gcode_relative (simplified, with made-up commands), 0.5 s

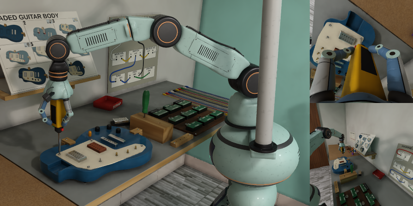R 589 299 135, 2 -1 -100, 91 -41 2, 39, tips 0 -26 145, 25 13 145, -26 13 145. Base. Camera 53 1299 626, 19 -92 -34, -97 -23 7

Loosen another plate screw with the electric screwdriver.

G91 G1 X0.0 Y0.0 Z0.0 A0.0 B0.0 C0.0 S24.6
